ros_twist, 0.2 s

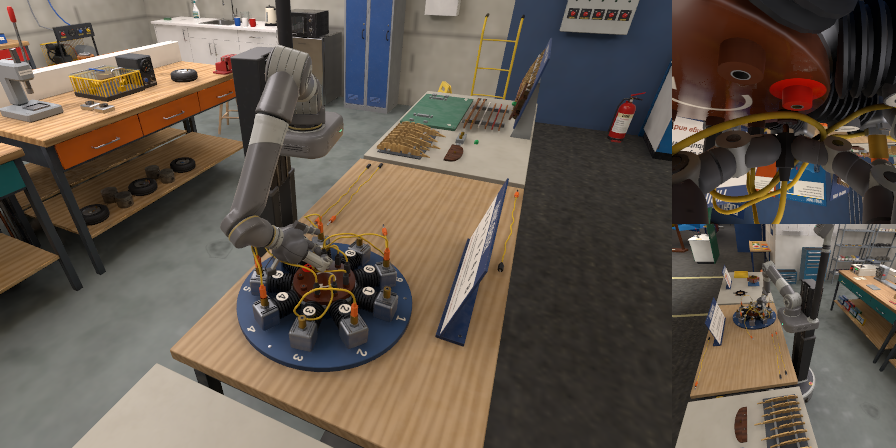R 275 -434 938, 54 56 -63, -72 69 0, 7, tips 0 -15 157, 30 94 176, 0 16 161, -30 97 175. Base. Camera 571 -1275 1644, -25 79 -56, 96 29 0

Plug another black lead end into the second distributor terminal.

twist: {linear: {x: -0.007, y: -0.006, z: 0.005}, angular: {x: 0.00, y: 0.00, z: 0.00}}
gripper: {position: 0.000}
thumb: {thumb_x: 0.000, thumb_y: 0.000, thumb_z: 0.000}
index: {index_x: 0.000, index_y: 0.000, index_z: 0.000}
middle: {middle_x: 0.000, middle_y: 0.000, middle_z: 0.000}
ring: {ring_x: 0.000, ring_y: 0.000, ring_z: 0.000}
cmd_vel: {linear: {x: 0.000, y: 0.000}, angular: {z: 0.00}}
